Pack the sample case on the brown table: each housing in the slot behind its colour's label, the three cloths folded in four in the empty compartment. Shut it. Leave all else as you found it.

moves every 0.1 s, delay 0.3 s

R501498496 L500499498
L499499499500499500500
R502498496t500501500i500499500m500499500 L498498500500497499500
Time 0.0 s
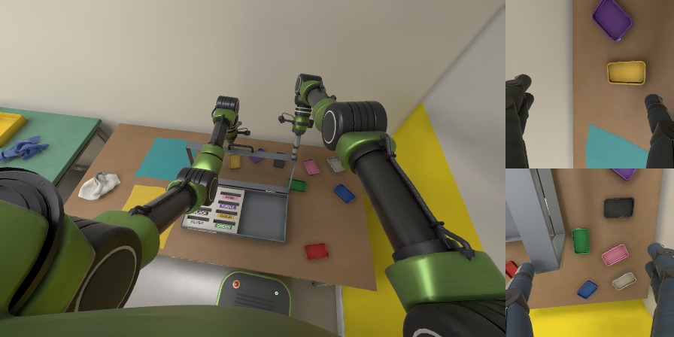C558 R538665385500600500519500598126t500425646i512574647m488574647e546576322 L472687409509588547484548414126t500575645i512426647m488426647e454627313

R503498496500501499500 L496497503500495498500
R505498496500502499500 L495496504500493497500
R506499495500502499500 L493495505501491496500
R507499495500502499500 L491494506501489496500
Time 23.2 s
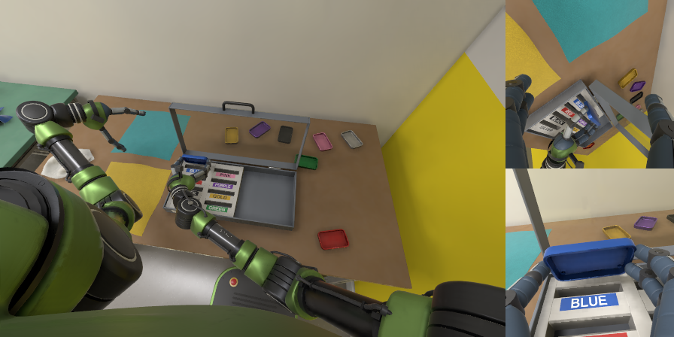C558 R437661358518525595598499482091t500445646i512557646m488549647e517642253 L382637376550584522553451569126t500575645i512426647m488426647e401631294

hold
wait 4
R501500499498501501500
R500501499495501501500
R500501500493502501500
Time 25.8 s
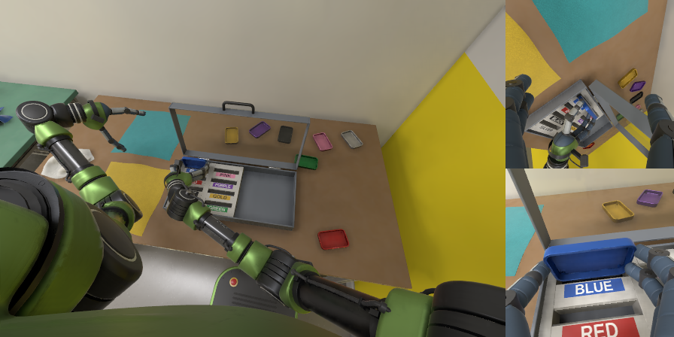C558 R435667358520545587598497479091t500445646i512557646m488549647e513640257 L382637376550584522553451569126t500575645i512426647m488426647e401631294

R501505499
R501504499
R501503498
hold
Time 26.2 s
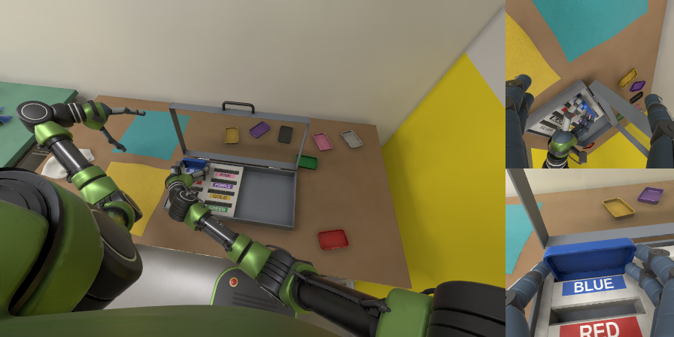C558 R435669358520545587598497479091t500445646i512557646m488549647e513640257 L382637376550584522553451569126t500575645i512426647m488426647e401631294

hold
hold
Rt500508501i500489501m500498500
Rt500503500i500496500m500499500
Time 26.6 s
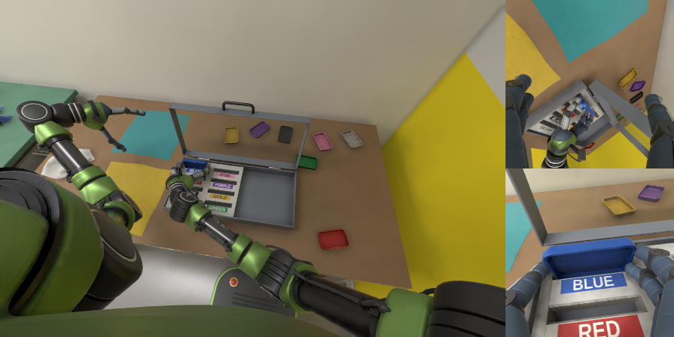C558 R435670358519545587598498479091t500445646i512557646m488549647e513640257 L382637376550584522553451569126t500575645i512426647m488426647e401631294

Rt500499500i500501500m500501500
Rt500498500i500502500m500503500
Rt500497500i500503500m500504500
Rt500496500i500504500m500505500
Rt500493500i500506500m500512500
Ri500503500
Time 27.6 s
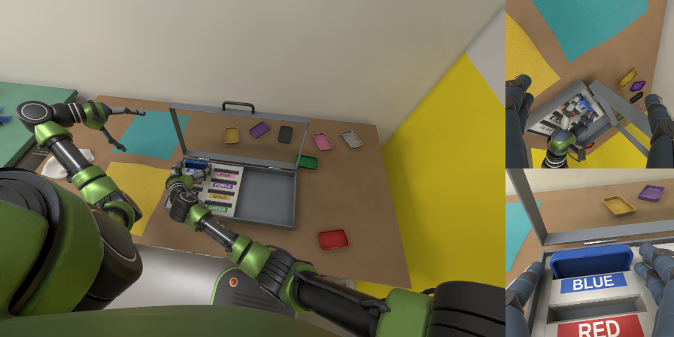C558 R435670358519545587598498479109t500436646i512564646m488562647e513640257 L382637376550584522553451569126t500575645i512426647m488426647e401631294

R500494496t500499500
R499489493
R499483488
R500479486501501501500
R503477485503501503500
R508475486506502505500
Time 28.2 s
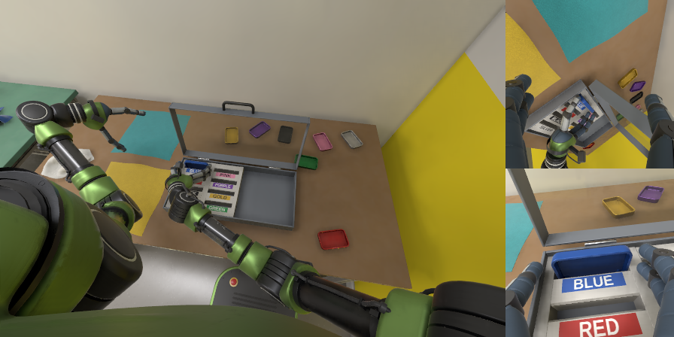C558 R435669357519545587598498480112t500435646i512564646m488563646e513640256 L382637376550584522553451569126t500575645i512426647m488426647e401631294

R515475489508503508500
R522475493509505510500
R529473498507507513500
R535471502504509515500
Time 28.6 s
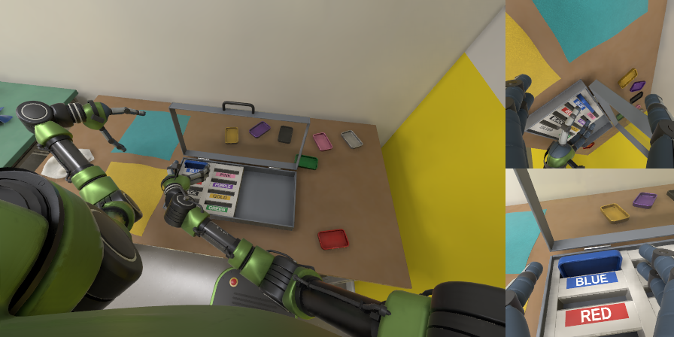C558 R436661352519543588598501479112t500435646i512564646m488564646e516642253 L382637376550584522553451569126t500575645i512426647m488426647e401631294

R540470505499510515500
R541471506495511515500m500501500
R541472506491511514500
R540474505488509514500
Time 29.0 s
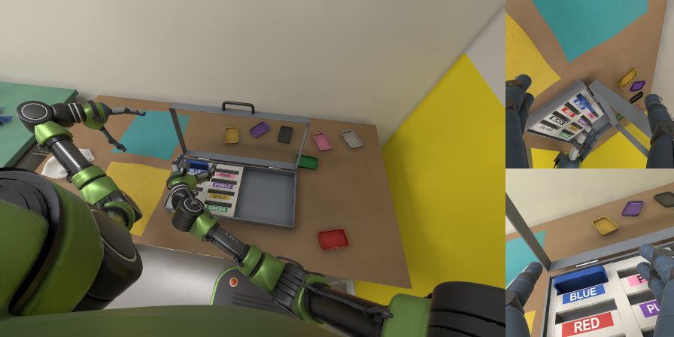C558 R446651352520539590593520471112t500435646i512564646m488564646e524646249 L382637376550584522553451569126t500575645i512426647m488426647e401631294

R539474503486507514500
R539473501485505514500
R540471499485503514500
R541468497485500515500i500501500
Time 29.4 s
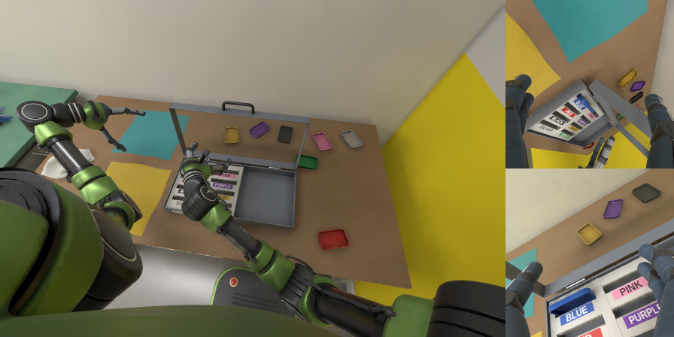C558 R459642354523551583586530458112t500435646i512564646m488564646e527647250 L382637376550584522553451569126t500575645i512426647m488426647e401631294

R545465495488499516500
R549464495491500516500
R553466496495502516500
R555469498498504515500t500499500
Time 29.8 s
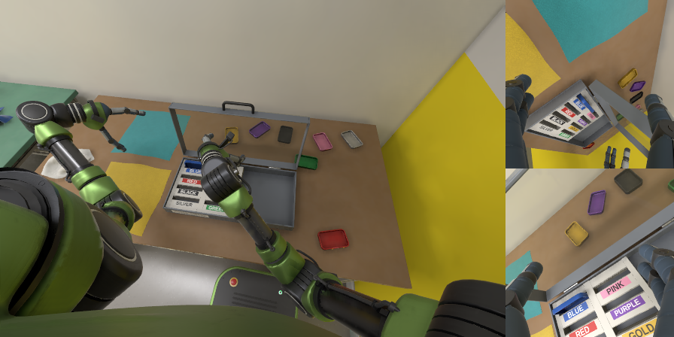C558 R473633354515569571578536449112t500435646i512564646m488564646e530647253 L382637376550584522553451569126t500575645i512426647m488426647e401631294

R557473500500507514500
R558475502501510513500
R559479505501513511500
R560483507501514510500
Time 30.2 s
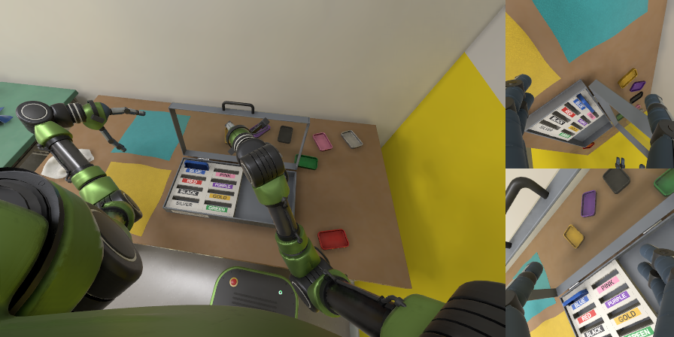C558 R490621353501576565569547444113t500434646i512565646m488564646e536647255 L382637376550584522553451569126t500575645i512426647m488426647e401631294

R560489511500516508500
R560494514498517505500i500501500m500501500
R558499519495518502500
R555504523492518500500
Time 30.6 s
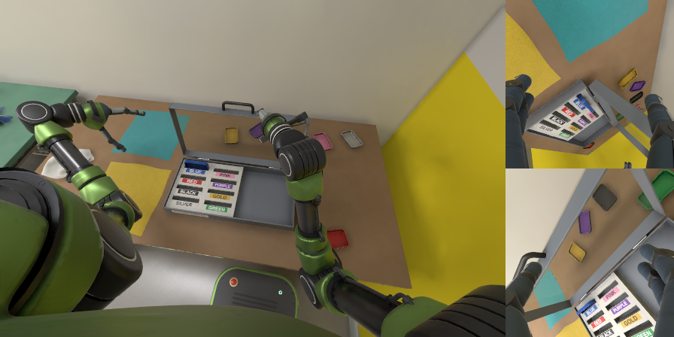C558 R513613355499575566551557435114t500434646i512565646m488564646e543648256 L382637376550584522553451569126t500575645i512426647m488426647e401631294

R551508526489518497500
R547510528487516496500
R543512528485515495500
R541513529484513495500
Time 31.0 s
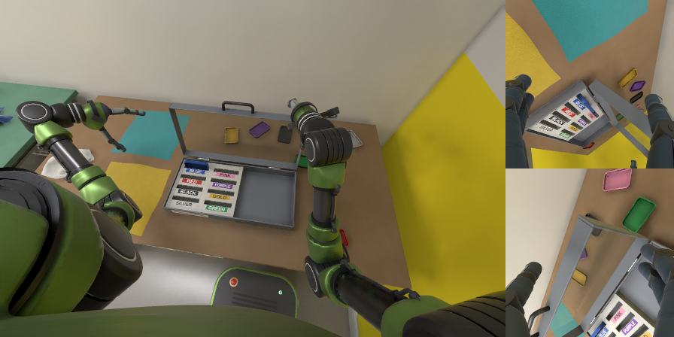C558 R531613361508579561536555424115t500434646i512566646m488565646e544646262 L382637376550584522553451569126t500575645i512426647m488426647e401631294

R540517530483512496500
R539521533484510498500
R537528534486507502500
R534535534490503506500
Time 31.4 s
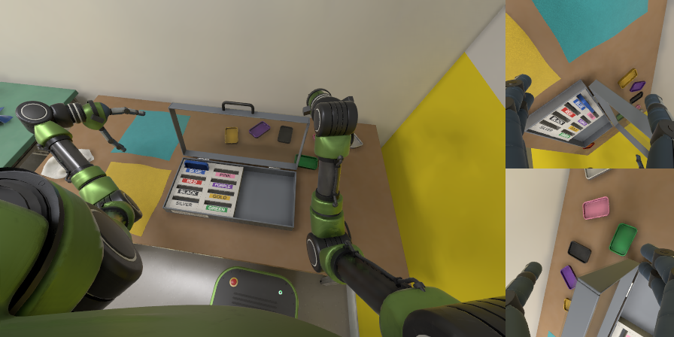C558 R549618373524588540521536409115t500434646i512566646m488565646e546639278 L382637376550584522553451569126t500575645i512426647m488426647e401631294

R529542532493500510500
R525546531496498513500
R521549529497497515500
R519550528496496516500
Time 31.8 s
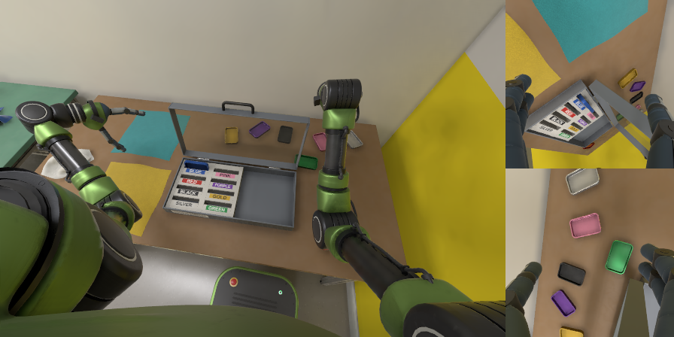C558 R562629385524594523513520403115t500434646i512566646m488565646e552633287 L382637376550584522553451569126t500575645i512426647m488426647e401631293

R518551526493495516500
R518549524491494516500
R517543519489493515500
R515537514489493513500
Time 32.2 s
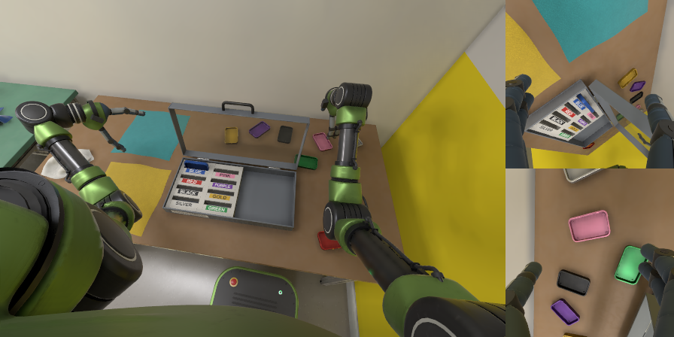C558 R568645394508598518513517402115t500434646i512566646m488565646e557631290 L382637375550584522553451569126t500575645i512426647m488426647e401631293

R513529507489493512500
R510524502490494511500
R508524499492495509500
R506527497495496507500
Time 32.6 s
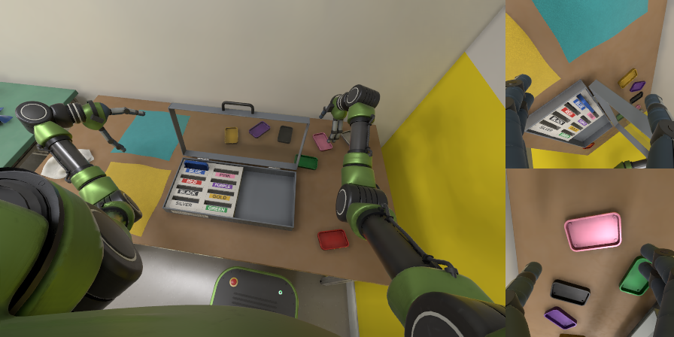C558 R574662402488599502520504402115t500434646i512566646m488565646e567618301 L382637375550584522553451569126t500575645i512426647m488426647e401631293

R503529497497498504500
R501527497
R501520498
R501514498
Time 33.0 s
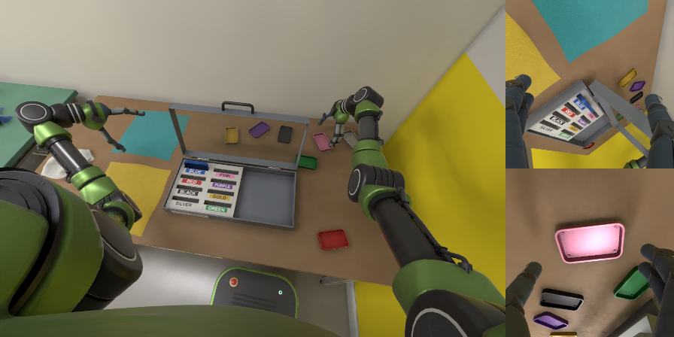C558 R576671402478597492525497403115t500434646i512566646m488565646e571610306 L382637375550584522553451569126t500575645i512426647m488426647e401631293

R501508498
R500506498
hold
hold
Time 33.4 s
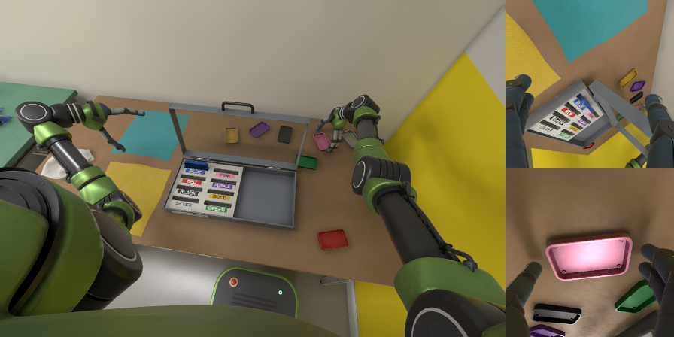C558 R576679402477597490526496403115t500434646i512566646m488565646e572606308 L382637375550584522553451569126t500575645i512426647m488426647e401630293

hold
hold
hold
hold
R500499496
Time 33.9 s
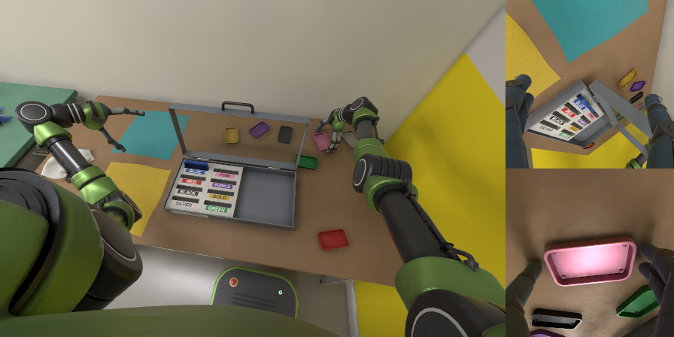C558 R576681402477597491526497403115t500434646i512566646m488565646e572605309 L382637375550584522553451569126t500575645i512426647m488426647e401630293

hold
hold
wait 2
Rt500508500i500491500m500491500
Rt500511500i500487500m500487500
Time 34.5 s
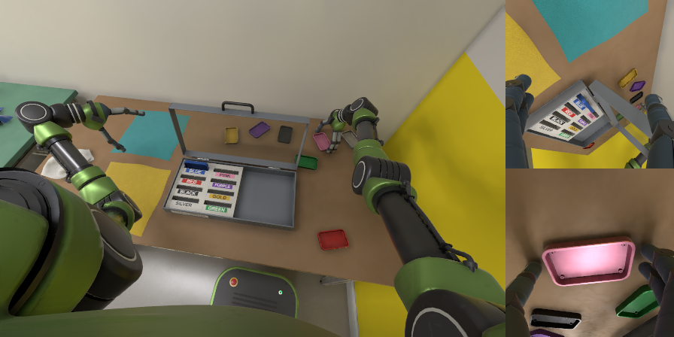C558 R576681402477597491526497403115t500434646i512566646m488565646e572606308 L382637375550584522553451569126t500575645i512426647m488426647e401630293

Rt500511500i500487500m500488500
Rt500509500i500495500m500495500
Rt500501500
Rt500505501i500495501m500496501
Rt500509501i500491501m500492501
Rt500511501i500491501m500491501
Rt500512501i500490501m500491501
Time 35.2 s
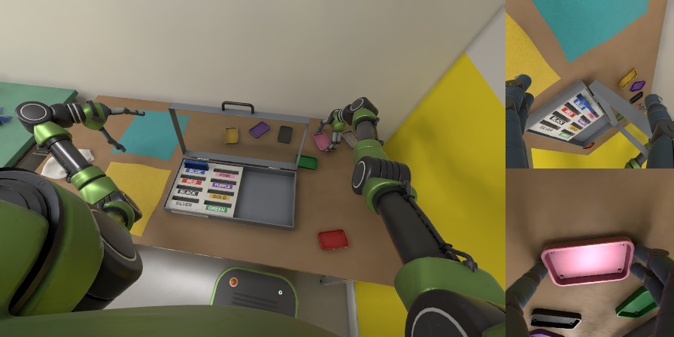C558 R576681402477597491526497403095t500442645i512555646m488554647e572606308 L382637375550584522553451569126t500575645i512426647m488426647e401630293

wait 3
R500493498
R500487498
R501480497500498500500
R501478495500496500500i500488501m500496500
R502480492500493501500
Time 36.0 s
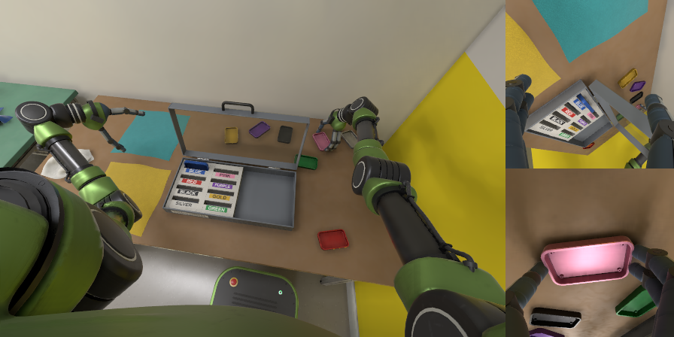C558 R576679402477597491526497403093t500444646i512556647m488551647e572607308 L382637375550584522553451569126t500575645i512426647m488426647e401631293

R503484489500489501500
R504488488501486502500
R505490487501484502500
R504490486502483502500
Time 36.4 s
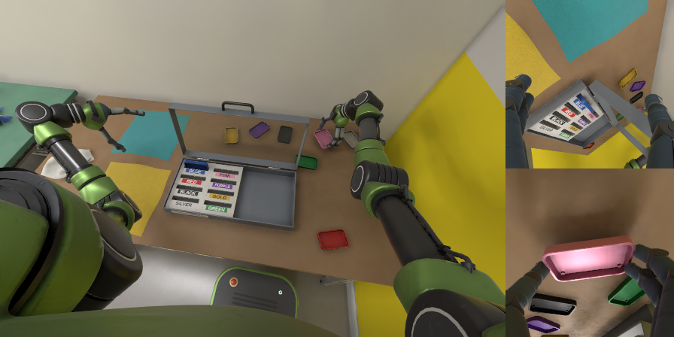C558 R576673400477597489531497405091t500444646i512556647m488549647e572609306 L382637375550584522553451569126t500575645i512426647m488426647e401630293

R504489486502482502500
R504489485503481503500
R504490484504481503500
R503490483505480503500
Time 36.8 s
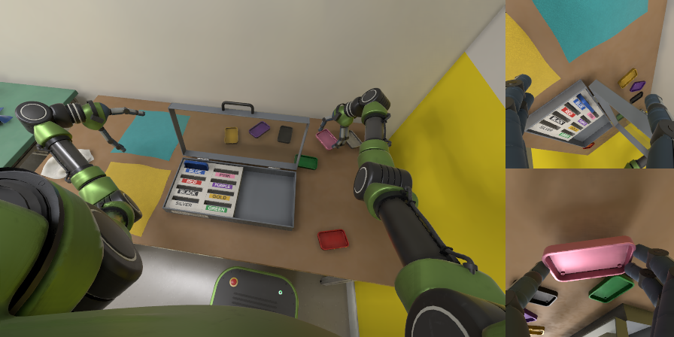C558 R578669396478597487549499413091t500444646i512556647m488549647e573610305 L382637375550584522553451569126t500575645i512426647m488426647e400630293

R502491482506480502500
R502491481506480502500
R502493478506480501500
R501494475507480500500
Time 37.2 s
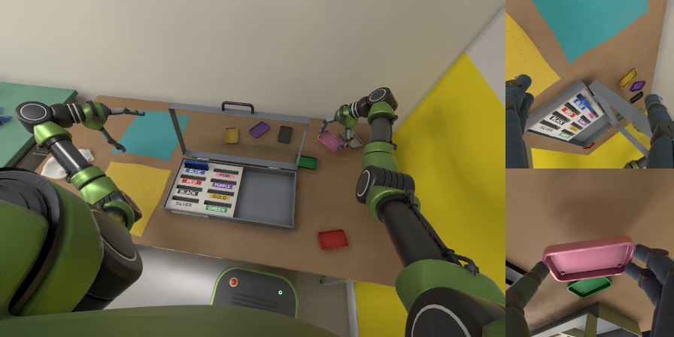C558 R579666390479597487571506430091t500444646i512556647m488549647e576612303 L382637375550584522553451569126t500575645i512426647m488426647e400630293

R499496472507481498500
R497497467508482495500
R496498464509484492500
R493498461509486489500
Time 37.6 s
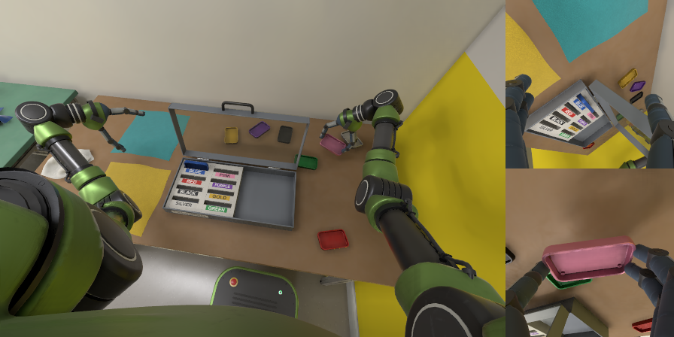C558 R579664382482598490586511450091t500444646i512556647m488549647e575619297 L382637375550584522553451569126t500575645i512426647m488426647e400630293

R491497460510489486500
R488494459510493484500
R486492459510496483500
R481489458509498482500
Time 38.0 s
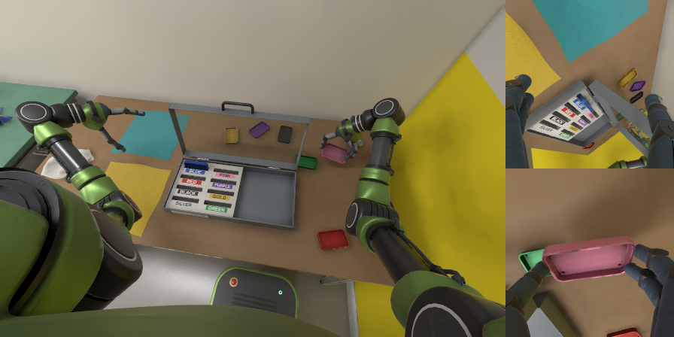C558 R577663370496600500594504467091t500444646i512556647m488549647e570632285 L382637375550584522553451569126t500575645i512426647m488426647e400630293

R478487458509500482500
R473485459509501481500
R469485460509501481500
R462485463509501481500
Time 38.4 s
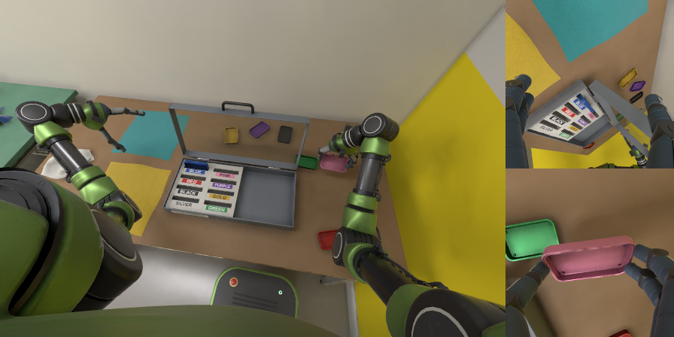C558 R572661358515598511595489470091t500444646i512556647m488549647e563641273 L382637376550584522553451569126t500575645i512426647m488426647e401630294

R457485466510502482500
R451486472511501483500
R446488477512500485500
R443490485514499489500
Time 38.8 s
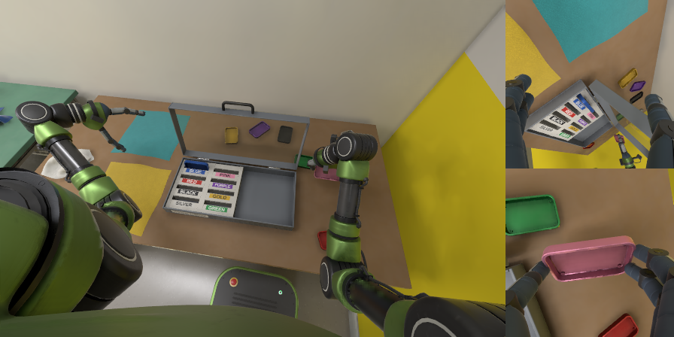C558 R561655345537590522590471467091t500444646i512556647m488549647e553648257 L382637376550584522553451569126t500575645i512426647m488426647e401630294

R441492491516498493500
R441494496517496496500
R441496500517494499500i500487501m500499500
R441498503516493501500
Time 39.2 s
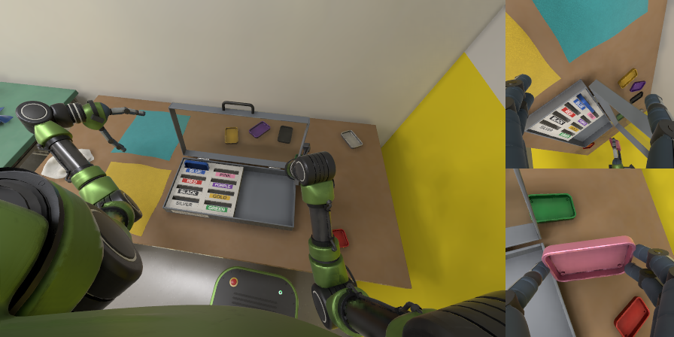C558 R542651338552578535584462461091t500444646i512556647m488549647e548651245 L382637376550584522553451569126t500575645i512426647m488426647e401630294

R441500505516493503500
R441501507515492504500
R442502509514491505500
R443504511514491505500
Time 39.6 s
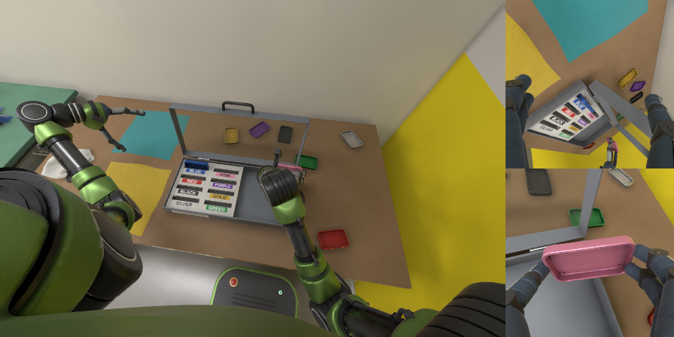C558 R521649339551568553586468459091t500444646i512556647m488549647e546651239 L382637376550584522553451569126t500575645i512426647m488426647e401630294

R444505513513491506500
R447506514512491505500
R449507515511491505500
R452508514510492505500
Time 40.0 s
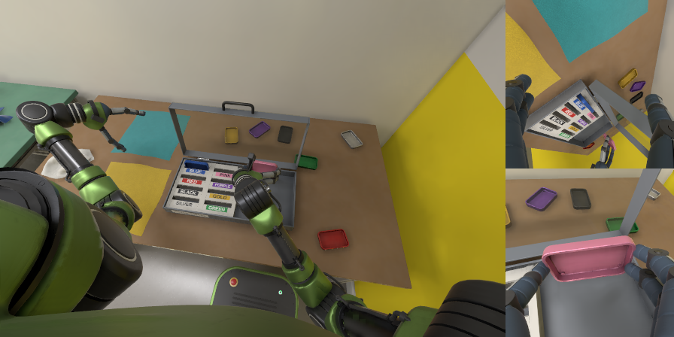C558 R500650343541559569591480463091t500444646i512556647m488549647e544651239 L382637376550584522553451569126t500575645i512426647m488426647e401630294

R456508514509492505500
R460507512508492504500
R465508511507493504500
R471510508506494503500
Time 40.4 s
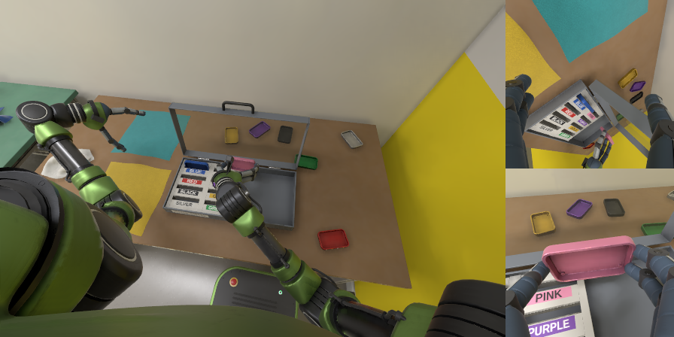C558 R481653348530552580595490470091t500444646i512556647m488549647e540651241 L382637376550584522553451569126t500575645i512426647m488426647e401631294

R478513505504495503500
R486514503503497502500
R493514501502498501500
hold
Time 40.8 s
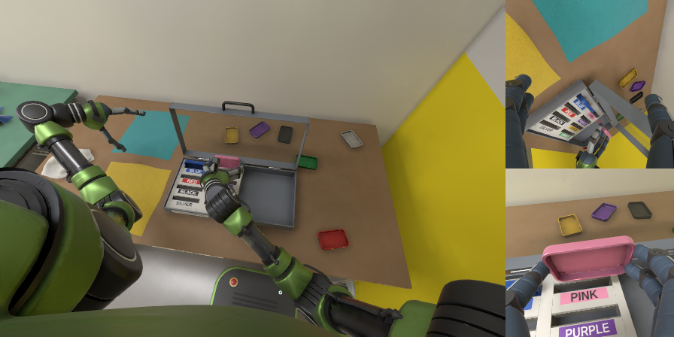C558 R468656352522546586597496477091t500444646i512556647m488549647e537650244 L382637376550584522553451569126t500575645i512426647m488426647e401631294

hold
R501500499
hold
hold
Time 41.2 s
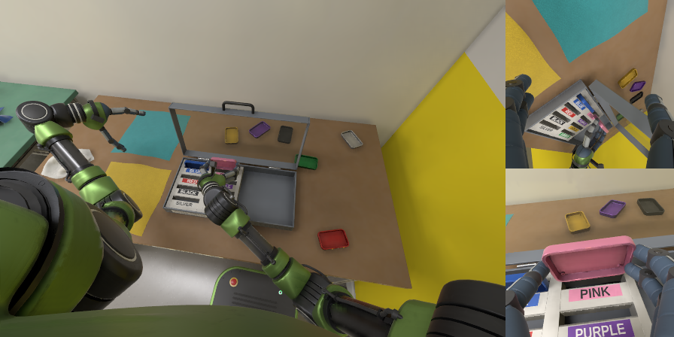C558 R465661353519544587598497480091t500444646i512556647m488549647e536650244 L382637376550584522553451569126t500575645i512426647m488426647e401631294

hold
hold
R502499500
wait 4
R501501498501500501500
